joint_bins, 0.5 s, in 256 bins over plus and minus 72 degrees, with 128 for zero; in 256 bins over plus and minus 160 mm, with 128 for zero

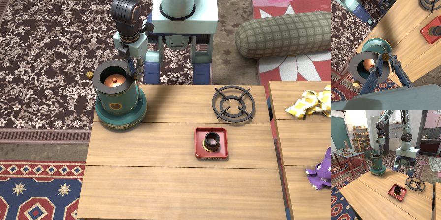R joints 30 10 7 126 -2 44 -172, 362 -146 266, 0 -1 -100, 49 87 0, 22. Torso joints 389. Base. Camera 1042 11 1134, -51 -4 -86, -4 100 -3

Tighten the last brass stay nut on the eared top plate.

120 128 120 128 130 128 194 0 128 128 128 128
